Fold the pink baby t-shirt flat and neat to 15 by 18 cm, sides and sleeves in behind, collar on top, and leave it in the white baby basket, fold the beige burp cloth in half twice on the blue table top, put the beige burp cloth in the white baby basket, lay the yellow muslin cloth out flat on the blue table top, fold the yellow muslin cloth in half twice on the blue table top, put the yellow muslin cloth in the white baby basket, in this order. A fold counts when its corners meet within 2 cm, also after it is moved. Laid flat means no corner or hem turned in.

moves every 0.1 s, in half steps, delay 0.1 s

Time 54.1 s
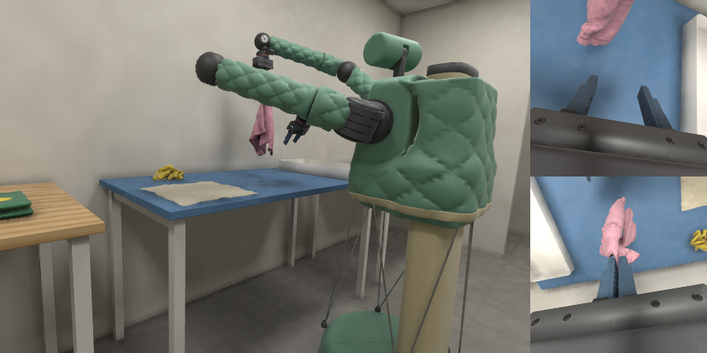C508 R496437659506600494429500430003e615410682 L533511632467575557574484565059e454444527

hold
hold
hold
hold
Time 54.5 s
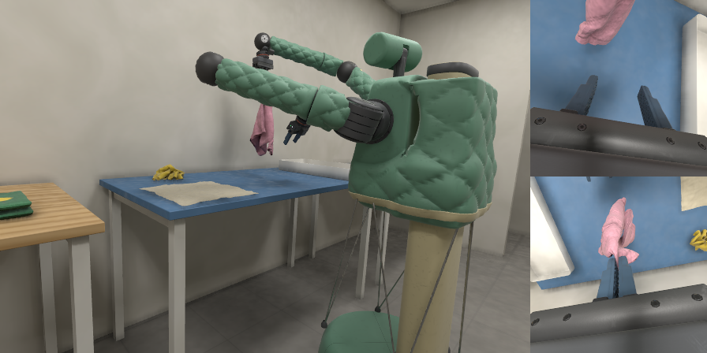C508 R496437659506600494429500430003e615410682 L533511632467575557574484565059e454444527

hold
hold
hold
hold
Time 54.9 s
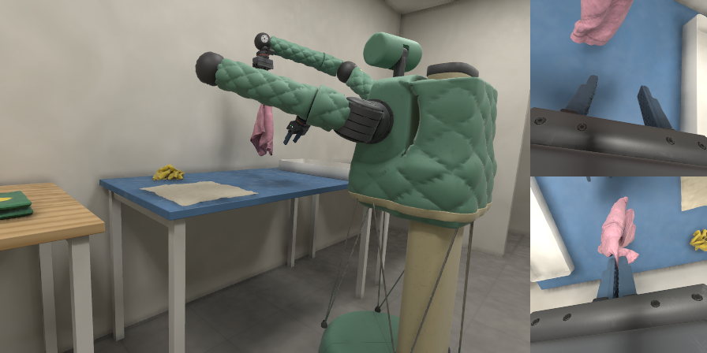C508 R496437659506600494429500430003e615410682 L533511632467575557574484565059e454444527

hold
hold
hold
R502504499 L502500499
R501512502 L500504500
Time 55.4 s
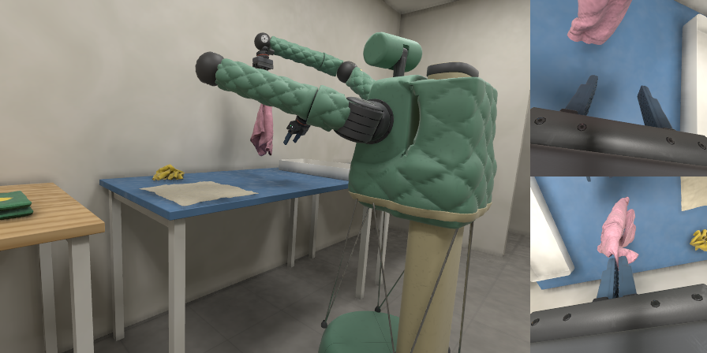C508 R496437659506600494429500430003e615410682 L533512632467575557574484565059e454445527

R499524503 L497508504497500499500
R497534504498502501500 L494512505495500498497
R494546505e483528510 L492518506493500499500
R493550508e483528510 L490522507493500499500
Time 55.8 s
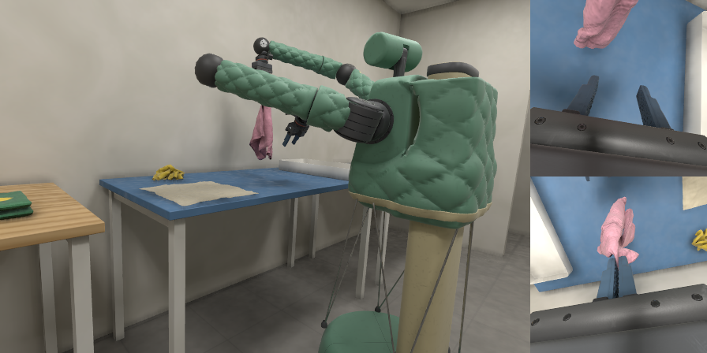C508 R494445660506600494428500430003e614414684 L531515633467578554574485566056e453447528

R492556506e480534514 L487526506492500497500
R490558507e477536513 L486528507492500497496
R489558510e477536511 L484532508490498498500
R489554510e477536511 L482534509490498498500
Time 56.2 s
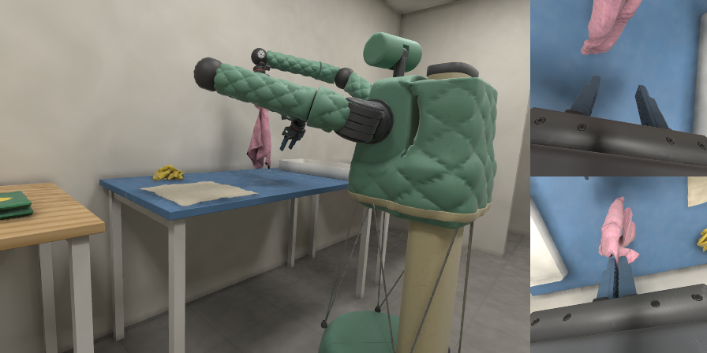C508 R491459662506600494428500430003e612419687 L527522635469582549573488567052e452450528

R489548510e476534509 L483534510489500496500
R488544508e475534508 L483534510489500496495
R486540509e471532505 L482536509488498499500
R485536511e470532503 L482536509488498499500
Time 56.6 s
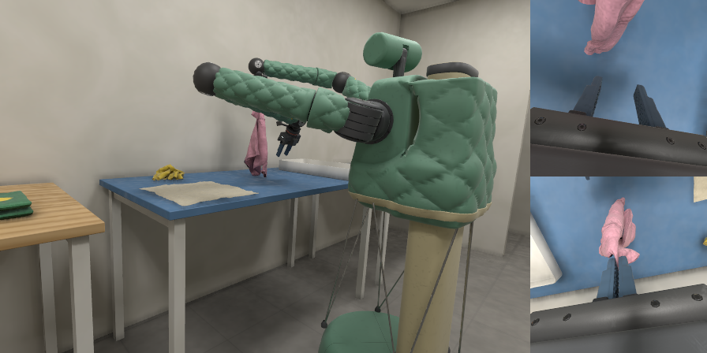C508 R488469664506600493428500430003e610424689 L522530637470586541573492568047e452454530

R480538514e467534500 L483536510489500496500
R478538515e462534498 L483534510489500496496
R476534516e463532498 L484532508490500498500
R475534517e463532496 L486528509492498497500
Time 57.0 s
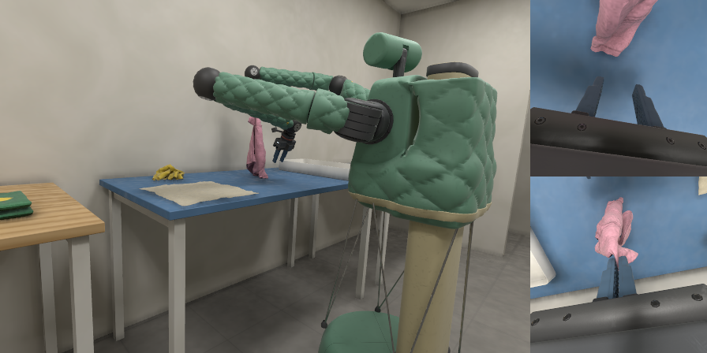C508 R482478668506600493428500430003e605429689 L518539639472590534572496569043e451458531

R476532516 L486526509493498499500
R478528515 L488524508493500499497
R480524514 L491518504493500499500
R483522510 L493514503495500498500
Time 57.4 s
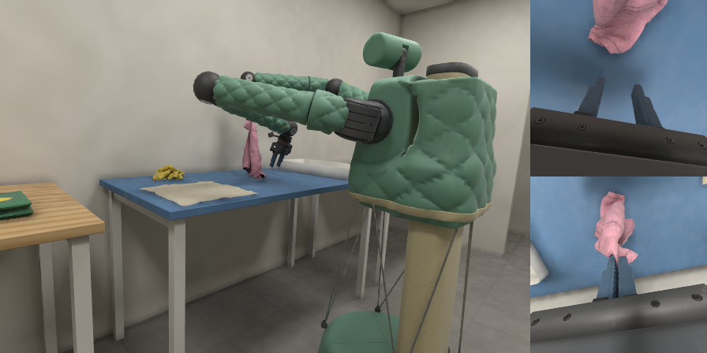C508 R477485671506600493428500430003e600433688 L515545641474592529572499570040e451461533

R489512510 L496510502497500499500
R495506504 L498504501
L501500502498500501500
R503498501 L503498501
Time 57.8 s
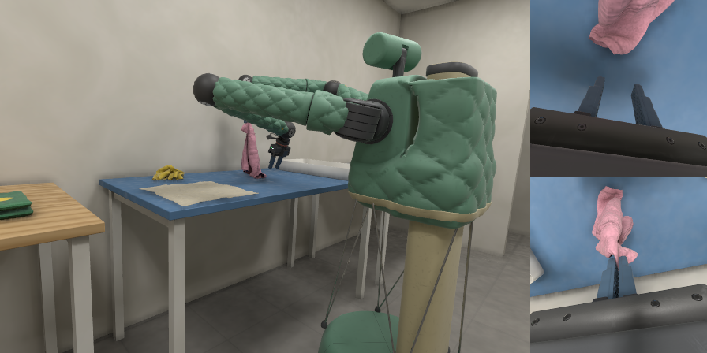C508 R474488672506600494428500430003e598435688 L514546641474593527572500569040e451462534

hold
hold
hold
hold
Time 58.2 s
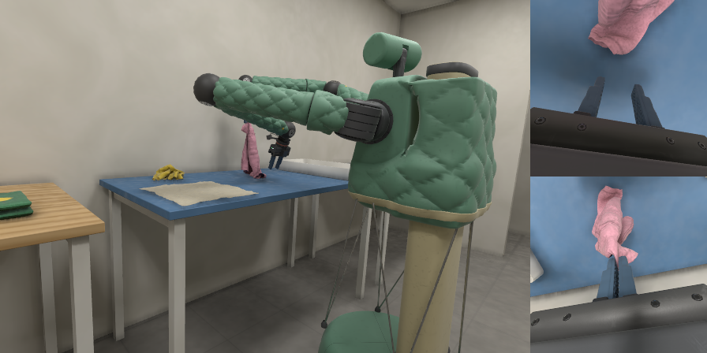C508 R474488672506600494428500430003e598435688 L514547641474593527572500569040e451462534

hold
hold
hold
hold
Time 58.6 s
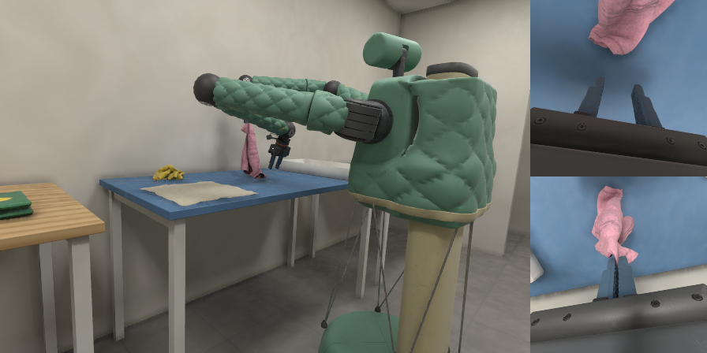C508 R474488672506600494428500430003e598435688 L514547641474593527572500569040e451462534

hold
L496498506497506499500
L489500514494512496500
L482502522490520494500
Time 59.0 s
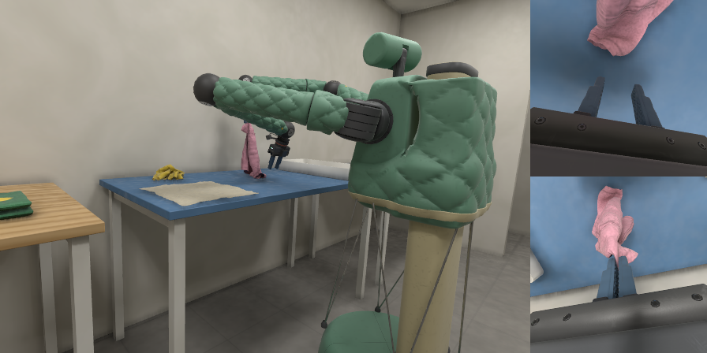C508 R474488672506600494428500430003e598435688 L512547643476594526575501566040e451462533

L476504529489526492500
L472506533488530493500e499512507
L472508533489530492500e501514511
L475508527492524493500
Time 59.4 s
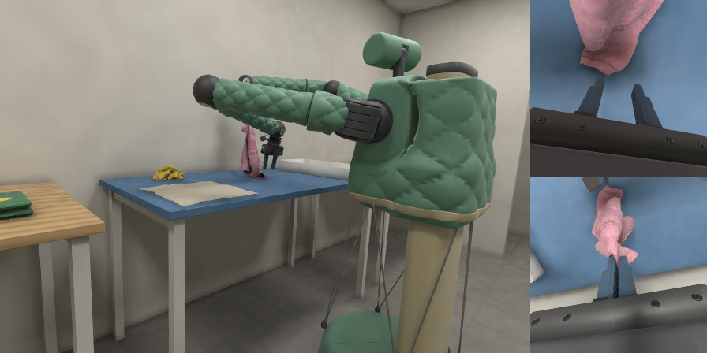C508 R474488672506600494428500430003e598435688 L506549650487597521587501549040e451463533

L479510521493518494500
L487514515
L494518510
L497524508
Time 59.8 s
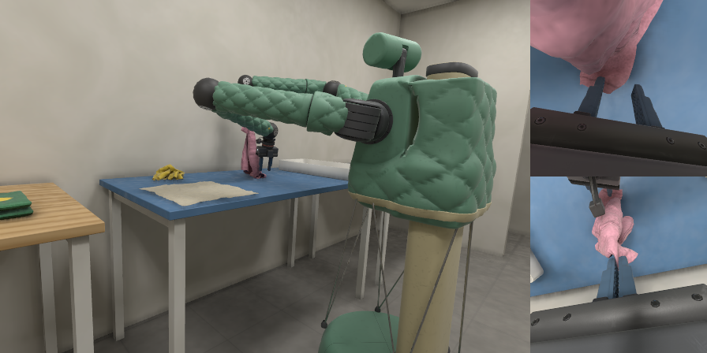C508 R474488672506600494428500430003e598435688 L502553654492598519591500542040e450466535

L498528505
L497526504
L499520503
L503514501
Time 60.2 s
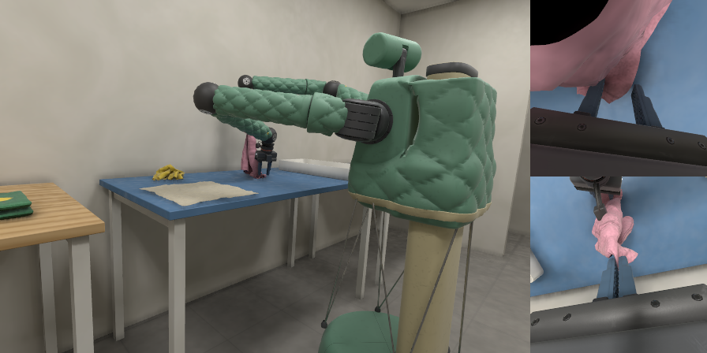C508 R474488672506600494428500430003e598435688 L501559654492598519591500542040e450470536

L504510500
L504506500
L503502501
hold
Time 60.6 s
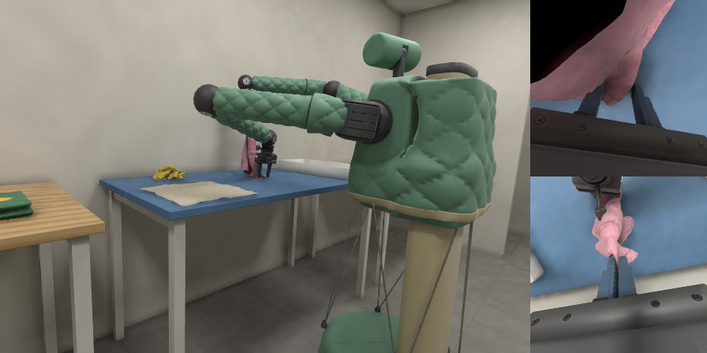C508 R474488672506600494428500430003e598435688 L501561655491598519591500542040e450471537

L502498499500500500496
hold
hold
hold
L503498501500500500494
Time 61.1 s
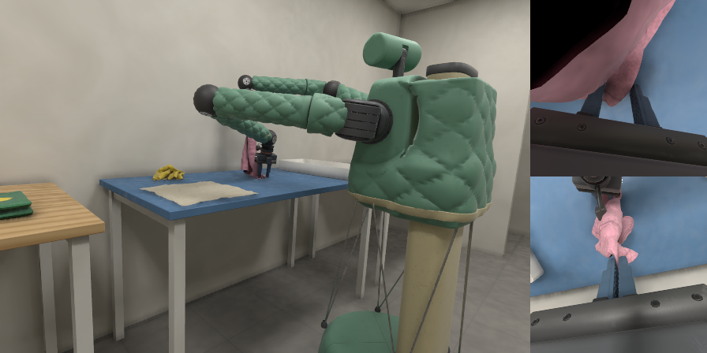C508 R474488672506600494428500430003e598435688 L501561654492598519591500542036e450471536

hold
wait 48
L504498498500500500494
hold
L503498501500500500494
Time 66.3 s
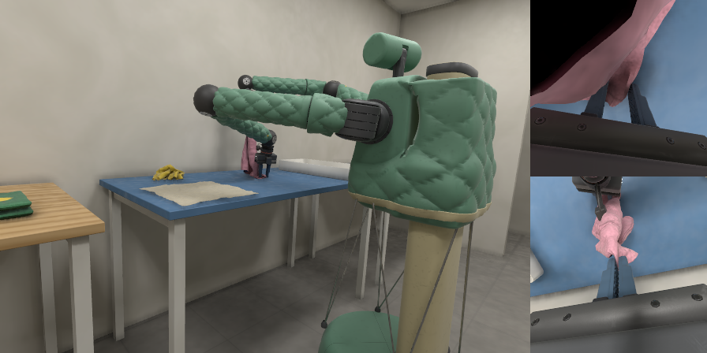C508 R474488672506600494428500430003e598435688 L501561654492598519591500542025e450471536

hold
hold
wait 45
L502498499501500502494
hold
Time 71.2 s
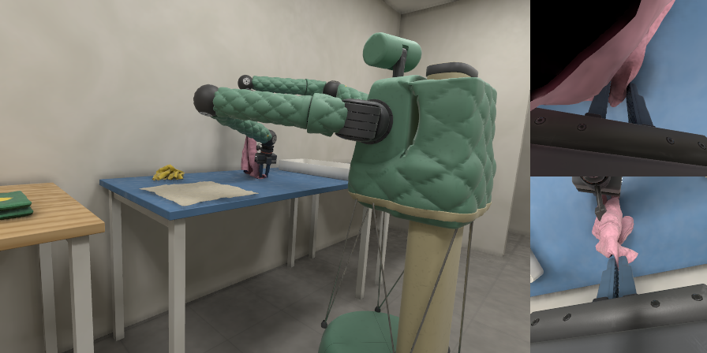C508 R474488672506600494428500430003e598435688 L501561655491598519591500542025e450471537

hold
hold
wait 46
L504500500500500500493
hold
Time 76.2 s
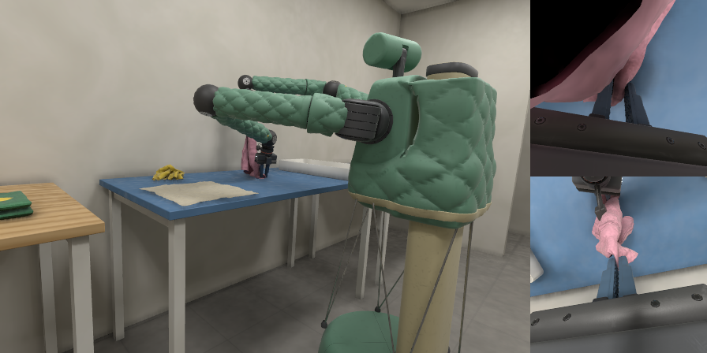C508 R474488672506600494428500430003e598435688 L501561655491598519591500542019e450471537

hold
hold
L502498499500500500496
hold
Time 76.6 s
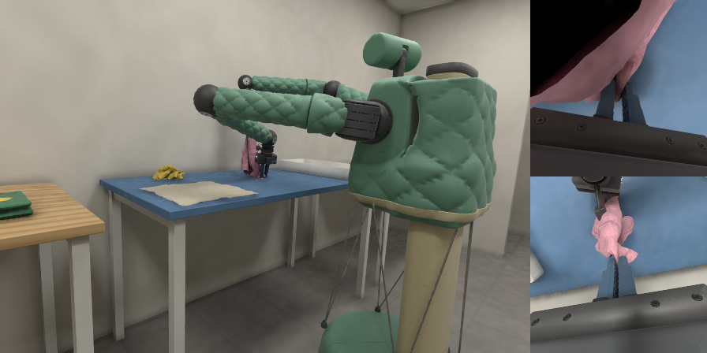C508 R474488672506600494428500430003e598435688 L501561655491598519591500542007e450471537

L503500501
L503500501500500500495
hold
hold
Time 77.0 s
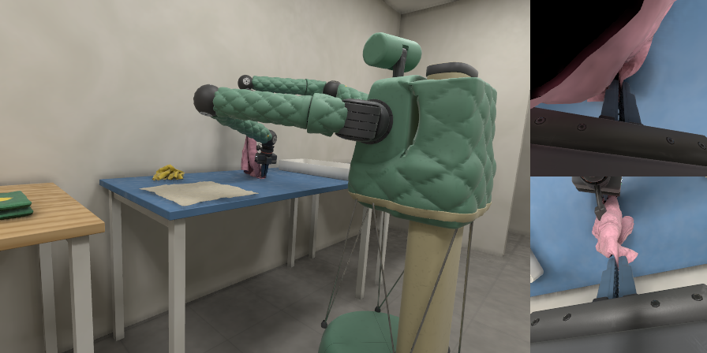C508 R474488672506600494428500430003e598435688 L501561655491598519591500542004e450471537

hold
hold
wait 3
R504492498 L504494498
R502486499 L505486496
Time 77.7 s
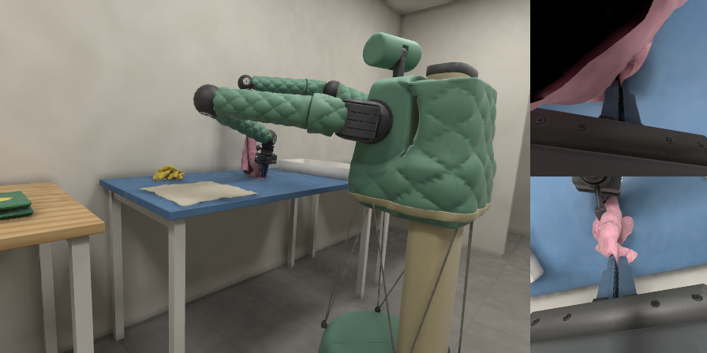C508 R474488672506600494428500430003e598435688 L501561655491598519591500542004e450471536

R501478497 L506476493e500494500
R502470495 L506468490e501486497
R502462495501500502500 L508460489
R500460496e483494484 L507456488
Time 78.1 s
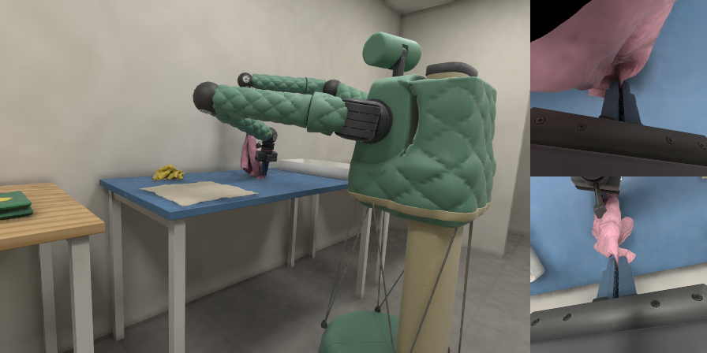C508 R474482672506600494428500430003e598433687 L502555653491598519591500542004e450467534

R500456496501500502500 L507452488
R499458494503500501500 L508454485
R499462494 L510454484
R497462495501500502500 L511452481
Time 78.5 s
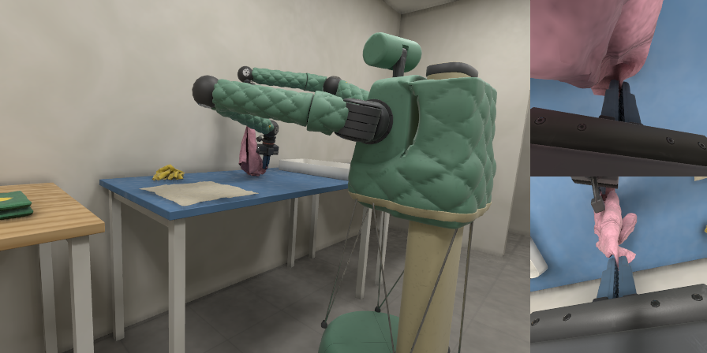C508 R473474671505600495428500430003e597429684 L503545649491598519591500542004e450462531

R497468495 L511448477499498498500
R499476494501500502500 L510444471496496497500
R498482492 L512440465496496497500e500474478
R498486490501500502500 L515436462497494499500
